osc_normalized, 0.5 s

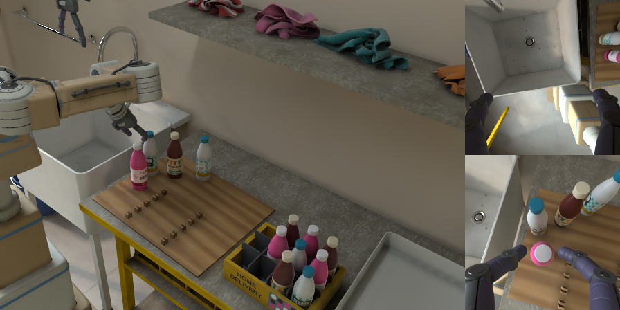R 447 -80 228, 49 15 -86, 30 -96 0, 40, tips 0 -28 146, 0 28 147. L 454 281 454, 0 0 -100, 0 -100 0, 126, tips 0 75 146, 0 -74 147. Base. Camera -252 -1133 1051, 61 54 -58, 70 -71 7

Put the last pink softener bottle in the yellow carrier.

[0.002, -0.011, -0.027, 0.000, 0.000, 0.000, 0.37, 0.000, 0.000, 0.000, 0.000, 0.000, 0.000, 0.000, 0.000, 0.000, 0.000, 0.000, 0.000, -1.00, 0.000, 0.000, 0.000, 0.000, 0.000, 0.000, 0.000, 0.000, 0.000]
